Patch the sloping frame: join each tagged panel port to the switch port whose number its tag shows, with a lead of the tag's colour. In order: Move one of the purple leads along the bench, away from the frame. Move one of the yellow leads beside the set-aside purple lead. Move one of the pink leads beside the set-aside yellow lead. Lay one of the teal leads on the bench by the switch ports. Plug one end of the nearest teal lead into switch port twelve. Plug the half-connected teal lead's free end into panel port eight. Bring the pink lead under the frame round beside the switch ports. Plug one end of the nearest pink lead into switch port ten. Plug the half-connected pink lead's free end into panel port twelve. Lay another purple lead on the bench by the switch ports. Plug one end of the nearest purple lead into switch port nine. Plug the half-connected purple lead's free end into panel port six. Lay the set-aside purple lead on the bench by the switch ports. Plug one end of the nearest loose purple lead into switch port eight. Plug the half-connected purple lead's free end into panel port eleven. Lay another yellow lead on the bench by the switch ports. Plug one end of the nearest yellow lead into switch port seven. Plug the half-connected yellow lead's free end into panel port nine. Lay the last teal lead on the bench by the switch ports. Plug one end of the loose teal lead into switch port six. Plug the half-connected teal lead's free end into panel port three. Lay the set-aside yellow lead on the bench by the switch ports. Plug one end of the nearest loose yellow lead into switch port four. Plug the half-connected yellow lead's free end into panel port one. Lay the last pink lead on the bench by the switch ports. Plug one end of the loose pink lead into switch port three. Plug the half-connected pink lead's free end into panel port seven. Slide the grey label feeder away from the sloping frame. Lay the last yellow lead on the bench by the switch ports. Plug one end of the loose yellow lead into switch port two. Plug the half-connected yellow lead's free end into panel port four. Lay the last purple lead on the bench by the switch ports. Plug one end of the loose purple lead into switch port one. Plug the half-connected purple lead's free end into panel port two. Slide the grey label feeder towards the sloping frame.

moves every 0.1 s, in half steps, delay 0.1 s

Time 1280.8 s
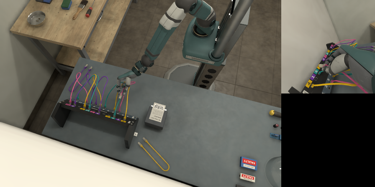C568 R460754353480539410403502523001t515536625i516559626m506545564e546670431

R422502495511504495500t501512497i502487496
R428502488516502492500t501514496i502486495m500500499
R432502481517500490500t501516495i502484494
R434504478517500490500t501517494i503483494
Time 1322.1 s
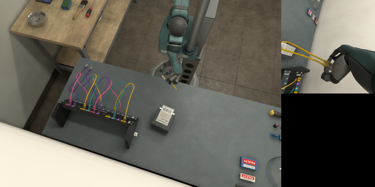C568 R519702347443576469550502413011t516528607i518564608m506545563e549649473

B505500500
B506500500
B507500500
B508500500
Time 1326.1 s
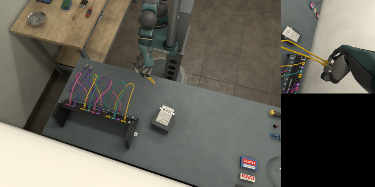C568 R489702357443576469550502413012t517528607i518564608m506545563e519649483

B508500500
B507500500
B506500500
B504500500
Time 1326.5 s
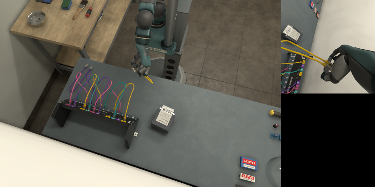C568 R485702358443576469550502413012t517528607i518564608m506545563e516649484

B503500500
hold
hold
B501500500
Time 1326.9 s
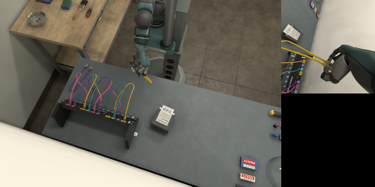C568 R485702358443576469550502413012t517528607i518564608m506545563e515649484

B502500500
B504500500
B505500500
B507500500
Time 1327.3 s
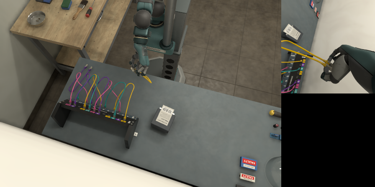C568 R484702358443576469550502413012t517528607i518564608m506545563e514649484

B508500500
B509500500
B509500500
B510500501
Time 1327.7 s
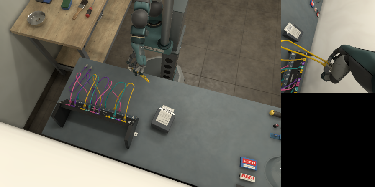C568 R480702359443576469550502413012t517528607i518564608m506545563e511649485

B511500501
B511500500
B511500500
B511500500
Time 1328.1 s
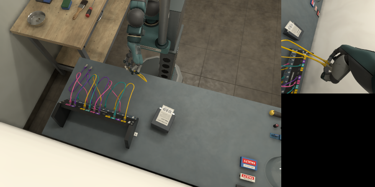C568 R476702361443576469550502413012t517528607i518564608m506545563e507649486

B511500500
B510500500
B510500500
B509500500
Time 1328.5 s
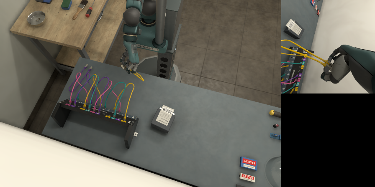C568 R472702362443576469550502413012t517528607i518564608m506545563e502649488

B508500500
B507500500
B506500500
B505500500
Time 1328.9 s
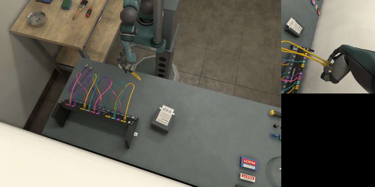C568 R469702363443576469550502413012t517528607i518564608m506545563e499649489

B504500500
hold
B501500500
B501500500
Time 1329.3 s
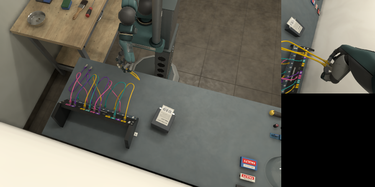C568 R468702363443576469550502413012t517528607i518564608m506545563e497649489

B502500500
B503500500
B504500500
B506500500
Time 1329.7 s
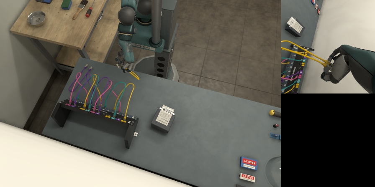C568 R467702364443576469550502413012t517528607i518564608m506545563e497649490

B507500500
B508500500
B509500500
B510500500
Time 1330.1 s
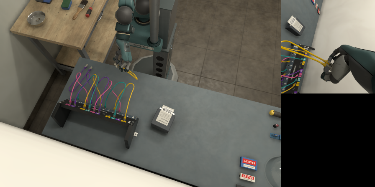C568 R464702364443576469550502413012t517528607i518564608m506545563e494649490

B510500500
B510500500
B511500500
B511500500
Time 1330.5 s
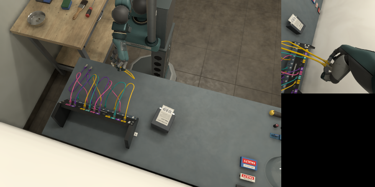C568 R460702366443576469550502413012t517528607i518564608m506545563e490649492

B511500500
B511500500
B511500500
B510500500
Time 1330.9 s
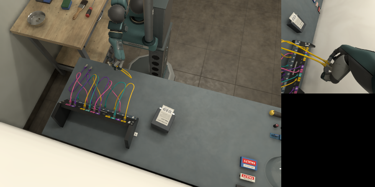C568 R456702367443576469550502413012t517528607i518564608m506545563e486649493

B508500500
B507500500
B507500500
B506500500
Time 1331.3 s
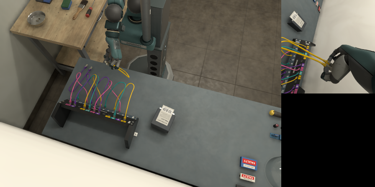C568 R453702368443576469550502413012t517528607i518564608m506545563e482649494

B505500500
B503500500
hold
B501500500
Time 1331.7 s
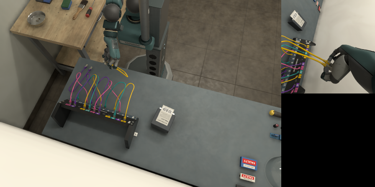C568 R451702369443576469550502413012t517528607i518564608m506545563e480649495

B502500500
B503500500
B504500500
B506500500
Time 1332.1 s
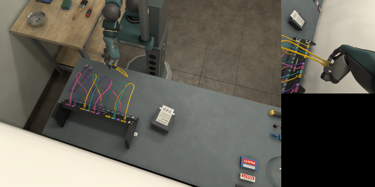C568 R450702369443576469550502413012t517528607i518564608m506545563e480649495

B507500500
B509500500
B510500500
B510500500
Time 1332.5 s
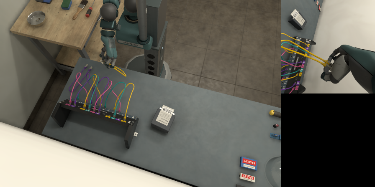C568 R447702370443576469550502413012t517528607i518564608m506545563e477649496

B510500500
B510500500
B511500500
B510500500
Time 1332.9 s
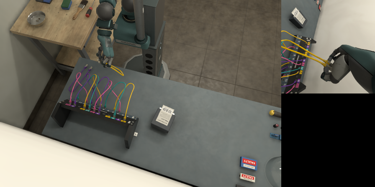C568 R443702371443576469550502413012t517528607i518564608m506545563e473649497

B510500500
B509500500
B508500500
B506500500
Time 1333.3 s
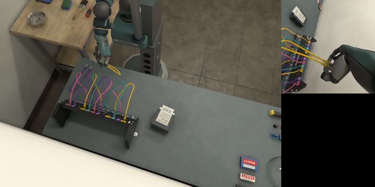C568 R439702372443576469550502413012t517528607i518564608m506545563e469649498

B504500500
B503500500
hold
hold
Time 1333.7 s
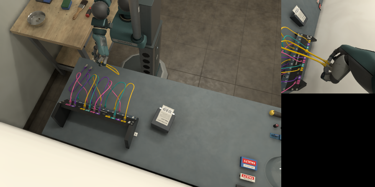C568 R437702373443576469550502413012t517528607i518564608m506545563e467649499

B502500500
B505500500
B507500500
B509500500
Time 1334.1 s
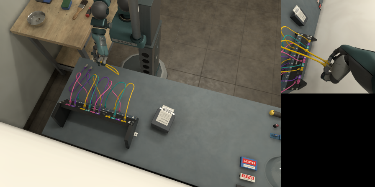C568 R437702373443576469550502413012t517528607i518564608m506545563e466649499

B510500500
B510500500
B510500500
B510500500
